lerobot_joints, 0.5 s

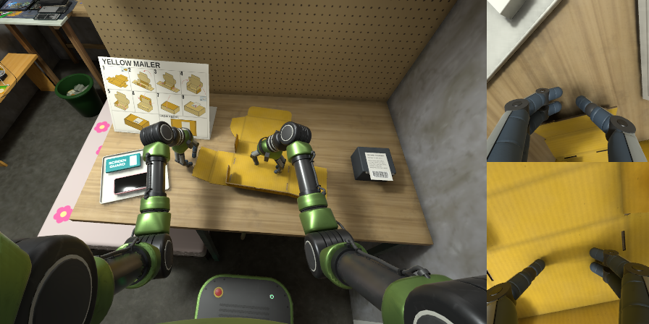R joints -12 17 81 35 -79 116, 576 -53 19, 0 -1 -100, -26 -96 0, 65, tips 0 -42 146, 12 39 147, -12 40 146. L joints 10 10 91 28 -70 142, 580 249 28, -1 -7 -100, 89 -46 2, 19, tips 0 20 146, 12 -16 147, -12 -16 146. Torso joints 639. Base. Camera 96 5 829, 52 4 -86, 7 -100 0
{"right_j1.pos": -11.8, "right_j2.pos": 16.8, "right_j3.pos": 81.1, "right_j4.pos": 35.3, "right_j5.pos": -79.3, "right_j6.pos": 116.1, "right_grip.pos": 51, "right_thumb_x.pos": 0.0, "right_thumb_y.pos": -42.3, "right_thumb_z.pos": 145.6, "right_index_x.pos": 11.5, "right_index_y.pos": 39.4, "right_index_z.pos": 146.5, "right_middle_x.pos": -11.5, "right_middle_y.pos": 39.6, "right_middle_z.pos": 146.5, "left_j1.pos": 9.8, "left_j2.pos": 10.4, "left_j3.pos": 90.8, "left_j4.pos": 28.0, "left_j5.pos": -70.4, "left_j6.pos": 141.8, "left_grip.pos": 15, "left_thumb_x.pos": 0.0, "left_thumb_y.pos": 20.2, "left_thumb_z.pos": 146.4, "left_index_x.pos": 11.5, "left_index_y.pos": -16.3, "left_index_z.pos": 146.9, "left_middle_x.pos": -11.5, "left_middle_y.pos": -15.9, "left_middle_z.pos": 146.3, "t1.pos": 638.8, "forward.pos": 0.0, "left.pos": 0.0, "turn_left.pos": 0.0}

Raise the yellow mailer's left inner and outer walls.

{"right_j1.pos": -11.0, "right_j2.pos": 17.3, "right_j3.pos": 77.9, "right_j4.pos": 36.7, "right_j5.pos": -78.2, "right_j6.pos": 113.1, "right_grip.pos": 55, "right_thumb_x.pos": 0.0, "right_thumb_y.pos": -46.1, "right_thumb_z.pos": 146.4, "right_index_x.pos": 11.5, "right_index_y.pos": 40.9, "right_index_z.pos": 147.5, "right_middle_x.pos": -11.5, "right_middle_y.pos": 39.2, "right_middle_z.pos": 147.5, "left_j1.pos": 7.4, "left_j2.pos": 9.7, "left_j3.pos": 90.1, "left_j4.pos": 25.2, "left_j5.pos": -67.2, "left_j6.pos": 143.9, "left_grip.pos": 13, "left_thumb_x.pos": 0.0, "left_thumb_y.pos": 17.3, "left_thumb_z.pos": 145.5, "left_index_x.pos": 11.5, "left_index_y.pos": -16.4, "left_index_z.pos": 147.0, "left_middle_x.pos": -11.5, "left_middle_y.pos": -15.6, "left_middle_z.pos": 146.6, "t1.pos": 637.7, "forward.pos": -0.1, "left.pos": 0.2, "turn_left.pos": 0.0}
